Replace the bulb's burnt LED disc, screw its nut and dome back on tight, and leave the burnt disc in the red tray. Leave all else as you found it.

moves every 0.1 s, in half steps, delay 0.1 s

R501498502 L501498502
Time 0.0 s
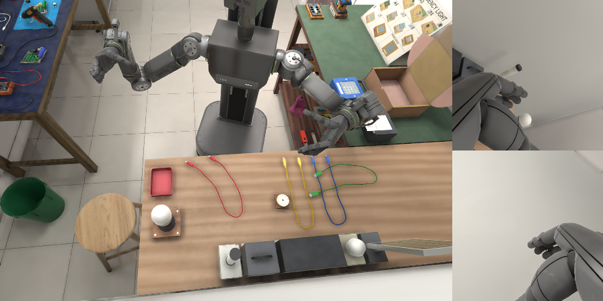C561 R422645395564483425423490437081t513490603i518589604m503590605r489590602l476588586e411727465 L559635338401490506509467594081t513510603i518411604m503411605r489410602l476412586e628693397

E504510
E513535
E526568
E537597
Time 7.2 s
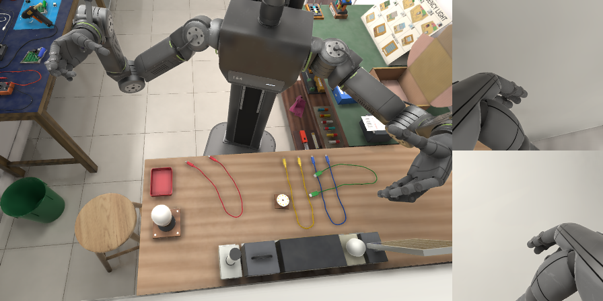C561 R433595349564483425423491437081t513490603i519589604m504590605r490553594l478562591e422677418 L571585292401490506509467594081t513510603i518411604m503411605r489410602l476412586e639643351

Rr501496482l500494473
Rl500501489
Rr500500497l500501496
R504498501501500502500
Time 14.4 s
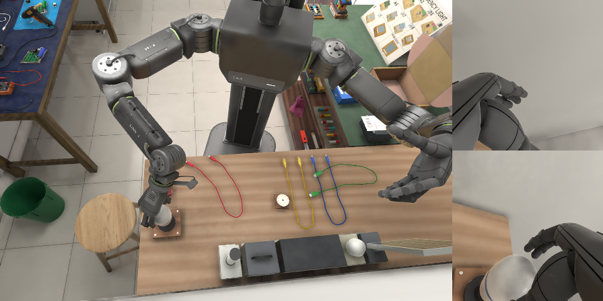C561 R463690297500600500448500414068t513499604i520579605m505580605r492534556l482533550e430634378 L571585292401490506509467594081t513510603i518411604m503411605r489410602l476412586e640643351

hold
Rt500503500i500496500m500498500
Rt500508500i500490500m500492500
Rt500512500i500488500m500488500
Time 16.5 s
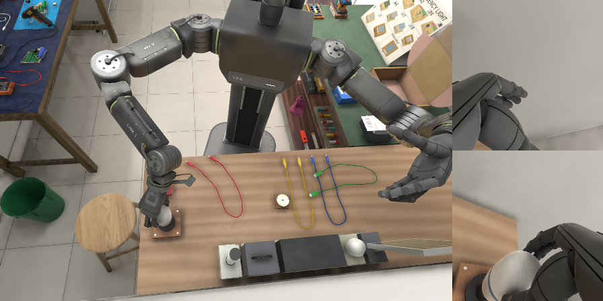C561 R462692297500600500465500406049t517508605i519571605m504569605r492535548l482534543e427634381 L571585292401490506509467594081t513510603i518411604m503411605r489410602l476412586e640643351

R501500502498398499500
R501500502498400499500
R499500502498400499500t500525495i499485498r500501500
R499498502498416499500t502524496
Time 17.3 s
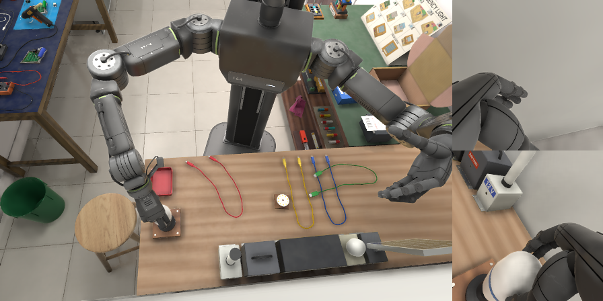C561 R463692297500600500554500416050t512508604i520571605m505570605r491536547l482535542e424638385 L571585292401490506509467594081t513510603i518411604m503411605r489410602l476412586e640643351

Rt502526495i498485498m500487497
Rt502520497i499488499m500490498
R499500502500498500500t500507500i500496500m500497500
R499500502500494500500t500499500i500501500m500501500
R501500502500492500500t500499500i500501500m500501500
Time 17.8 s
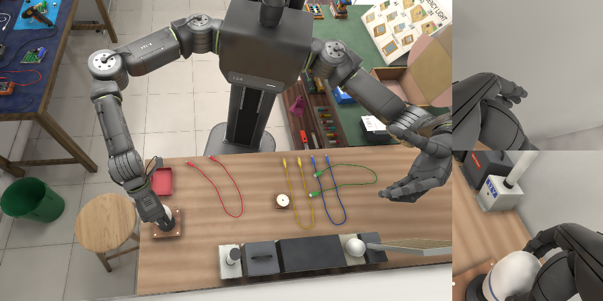C561 R462692297500600500554500416051t512508604i521571605m505571606r491536547l482535542e424638385 L571585292401490506509467594081t513510603i518411604m503411605r489410602l476412586e640643351

R501500502500492500500t500499500i500502500m500502500
R501500502500492500500t499498500i500502500m500502500
R499498498t499493500i500505500m500506500r500499501l500499501
R493498475500500500500t500492500i499507500m500507500r500500503l501498502
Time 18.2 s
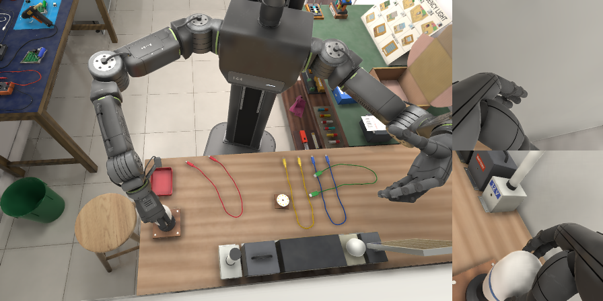C561 R462693297500600500558500419055t512505604i521574605m505573606r491536547l482535542e424639385 L571585292401490506509467594081t513510603i518411604m503411605r489410602l476412586e640643351

R485496450500506500500t500495500i499504500m500504500r500499503l500499503e533502461
R491498432500512500500t501499500r500499506l500499503e548502442
R502498429500514500500l500499505e554502443
R523498435498516501500t500503500r500499504e553498447
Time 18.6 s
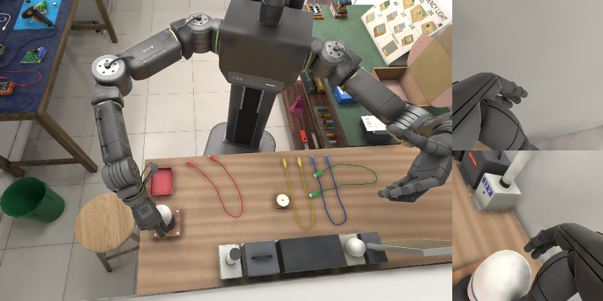C561 R461692291500600501557500418070t513497604i520579605m505579606r492535551l482534545e428639380 L571585292401490506509467594081t513510603i518411604m503411605r489410602l476412586e640643351

R541498448498516501500t501506501
R556498471498516501500t503507501
R565498496498516501500t505506501
R559498523498516501500t508504501
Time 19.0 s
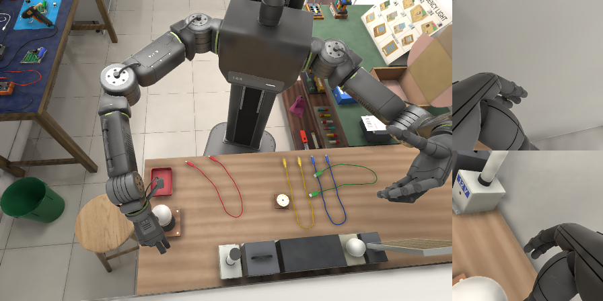C561 R465692282500600501550501413067t507499604i520579605m505579606r492534555l482533549e435638373 L570585292401490506509467594081t513510603i518411604m503411605r489410602l476412586e640643351

R549500546498518501500t510500501
R524500562500518500500t509496501
R501500568499518498500t506494500
R473498564499516498500t502492499
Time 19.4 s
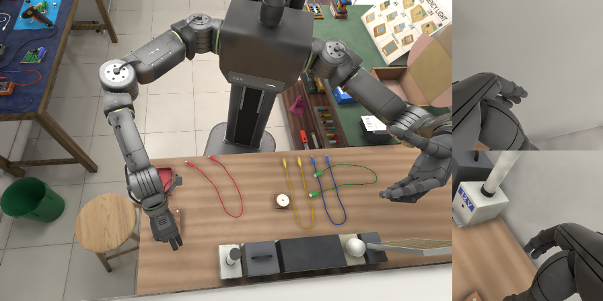C561 R474692286499600500542500409059t515507605i520579605m505579606r492534555l482533549e434635374 L571585292401490506509467594081t513510603i518411604m503411605r489410602l476412586e640643351

R451500554499516498500t499492499e456488550
R436498531500514500500t497493499e469494536
R428498509500514500500t495494499e481496522
R430500481502516499500t493497499
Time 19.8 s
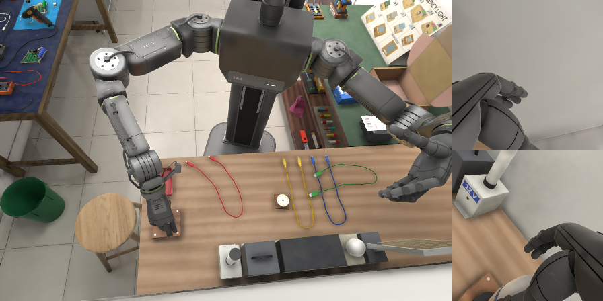C561 R468692295500600499533499406067t520499605i520579605m505579606r492534555l482533549e426633382 L571585293401490506509467594081t513510603i518411604m503411605r489410602l476412586e640643351

R440500459500516500500t492500500
R465498444500516500500t493503500
R487498435500516500500t495505501
R515498437500516500500t497506501
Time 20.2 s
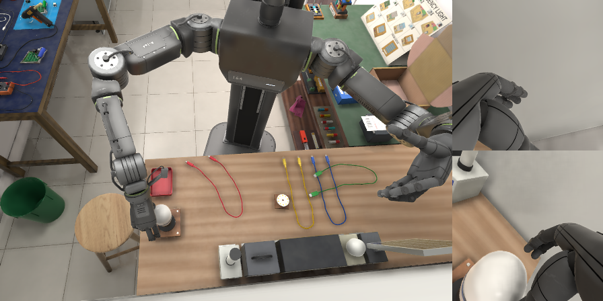C561 R458692290500600500525500403073t512494604i520579605m505579606r492534555l482533549e427633381 L570585293401490506509467594081t513510603i518411604m503411605r489410602l476412586e640643351

R536498446498516501500t500506501
R555498467498516501500t502507501
R564498492498516501500t504504501
R562498520498516501500t506501500e514476490
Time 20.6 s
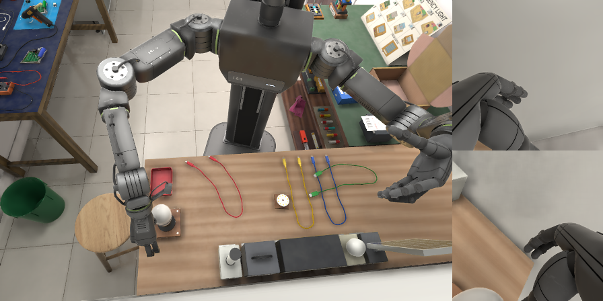C561 R461692280500600500516500401065t507502604i520579605m505579606r492534555l482533549e434634374 L571585292401490506509467594081t513510603i518411604m503411605r489410602l476412586e640643351

R552498543498516501500t505497500
R529498563500516500500t504496500
R504498572500516500500t501494499
R476500569500516500500t499494499
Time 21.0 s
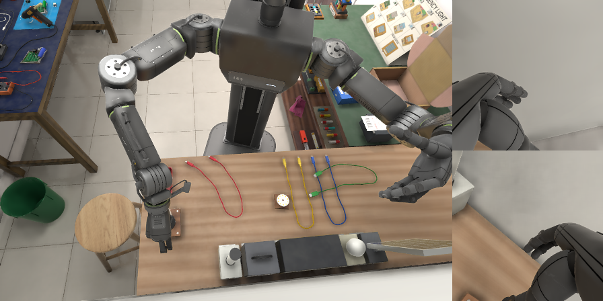C561 R470692285500600500507500400062t515504605i520579605m505579606r492534555l482533549e435630374 L571585292401490506509467594081t513510603i518411604m503411605r489410602l476412586e640643352

R453498560500514500500t498495499
R434500538502514499500t497497500
R423500516502514499500t497499500
R428500488502516499500t497501500
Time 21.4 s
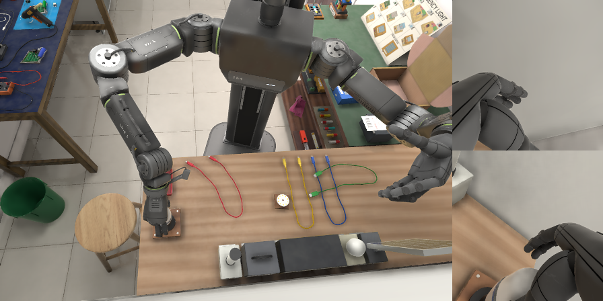C561 R465692294500600499499499400070t515497604i520579605m505579606r492534555l482533549e428629381 L571585293401490506509467594081t513510603i518411604m503411605r489410602l476412586e640643351

R437498464500516500500t498503500e511504486
R459498445500516500500e530500466
R481498435500516500500t500503501
R511498436498516501500
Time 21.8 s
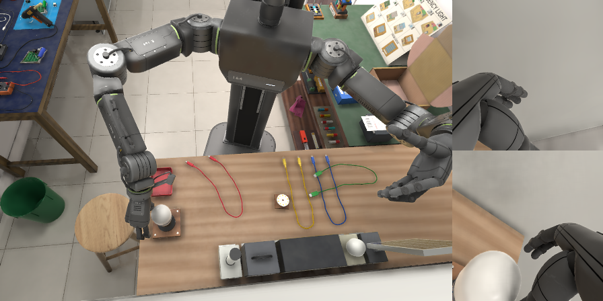C561 R454692290500600500490500401068t511498604i520579605m505579606r492534555l482533549e428630381 L570585292401490506509467594081t513510603i518411604m503411605r489410602l476412586e640643351

R534498444498516501500t502502501
R553498466498516501500t503501500
R564498490498516501500
R565498516498516501500t504497500
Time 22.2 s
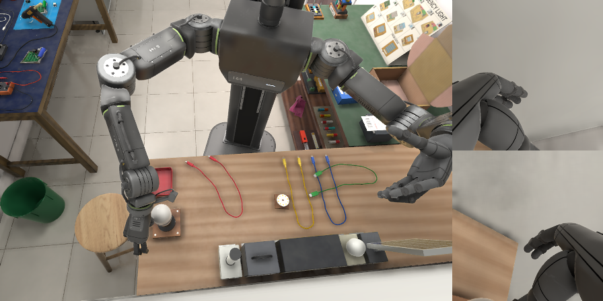C561 R457692280500600500481500402063t510503605i520579605m505579606r492534555l482533549e435630373 L571585292401490506509467594081t513510603i518411604m503411605r489410602l476412586e640643351

R556498542500516500500
R534498561500516500500t501494499e486484515
R510498572500516500500t499494499e472482527
R481498572500516500500t498495499e464482535
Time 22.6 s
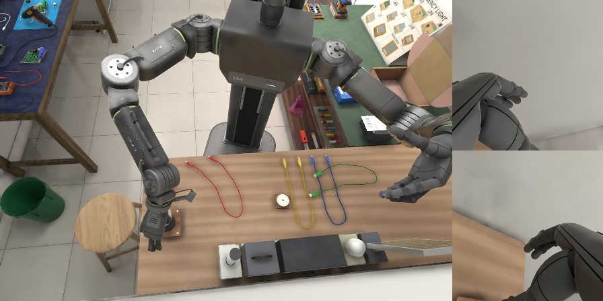C561 R467692284500600500473500404065t515502605i520579605m505579606r492534555l482533549e437629372 L571585292401490506509467594081t513510603i518411604m503411605r489410602l476412586e640643351

R463500565500514500500e460490541
R467500551500510500500t497499500
R481500537t498501500
Rt499502501
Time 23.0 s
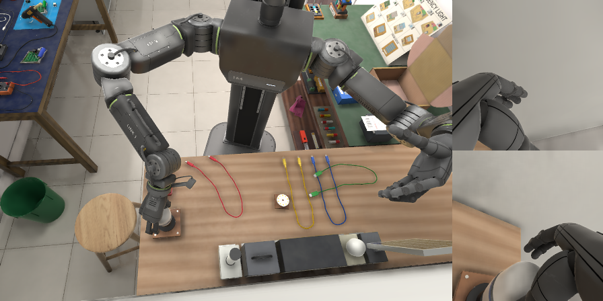C561 R463692295500600499465499406070t513497604i520579605m505579606r492534555l482533549e430626378 L571585292401490506509467594081t513510603i518411604m503411605r489410602l476412586e640643351

Rt500503501
Rt500502500
hold
hold
hold
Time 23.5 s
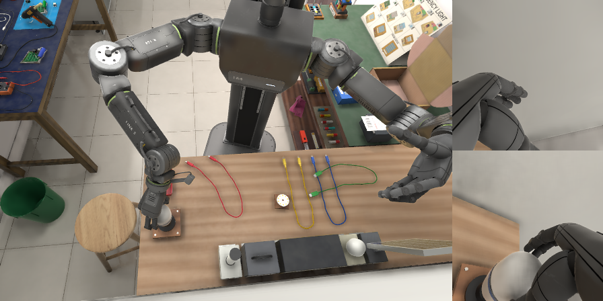C561 R462692297500600500464500407067t513500604i520579605m505579606r492534555l482533549e429626380 L571585292401490506509467594081t513510603i518411604m503411605r489410602l476412586e640643351

Rt500506500i500495500m500495500
Rt500511500i500489500m500489500
Rt500502500i500499500m500499500
Rt500506500i500498500m500498499
Rt500511500i500497500m500497499r500500498l501501498
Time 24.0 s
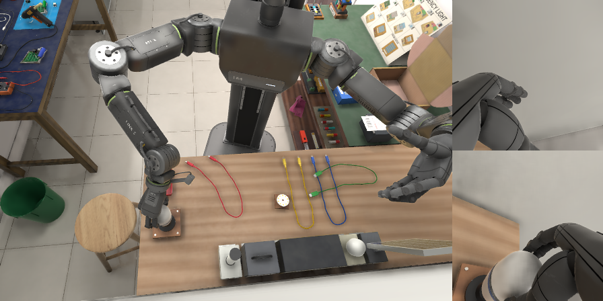C561 R462692297500600500464500407054t513505604i520572606m505572606r492534555l482533549e429626380 L571585292401490506509467594081t513510603i518411604m503411605r489410602l476412586e640643351

Rt501514499i500494500m500494499
R499498502r500500497
Rt501513499i500494500m500494500l500500498
R499498502500486500500m500494499r500500498
R499498502500458500500r500500498l500500498
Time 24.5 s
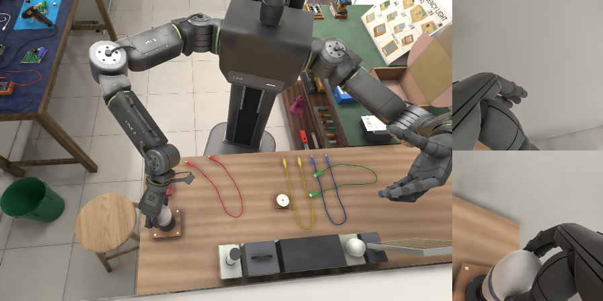C561 R462692297500600500464500407051t513508604i520572606m505572605r492534552l482534547e429626380 L571585292401490506509467594081t513510603i518411604m503411605r489410602l476412586e640643351

R501498502500430500500t500513499r500500498
R499496502500414500500
R499492502498416501500r500500498l500501498
R498488501498430499500e489502514
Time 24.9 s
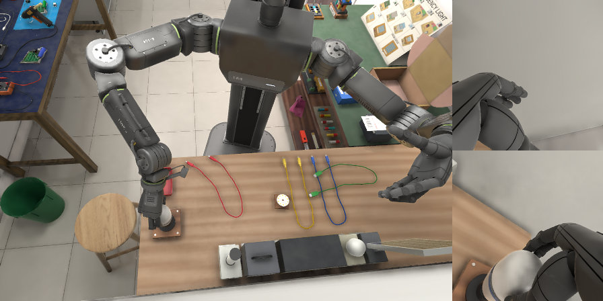C561 R463692297500600501493501400051t513508604i520572606m505572605r492534550l482534545e426627383 L571585292401490506509467594081t513510603i518411604m503411605r489410602l476412586e640643351

R500486500498442499500
R498484501500452500500
R501484502500462500500r500501499l500501499
R501490504500476500500
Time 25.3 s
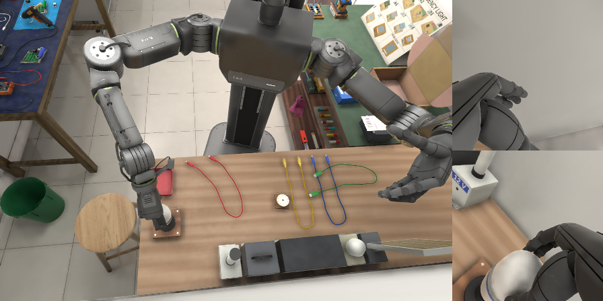C561 R462690297500600500529500404051t512508604i520572606m505572605r492534548l482535543e424628385 L571585292401490506509467594081t513510603i518411604m503411605r489410602l476412586e640643351

hold
hold
R501498502t501512499r500501499
hold
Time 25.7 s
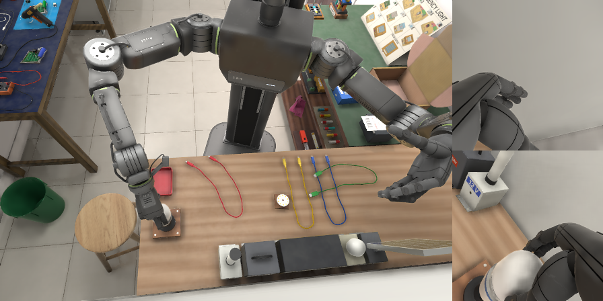C561 R463689297500600500539500408051t512508604i520572606m505572605r492534548l482536543e424629386 L571585292401490506509467594081t513510603i518411604m503411605r489410602l476412586e640643351

R501494502
R501472502500502500500
R507446504500504500500
R538436510500506500500
R575442516500508500500e520458484
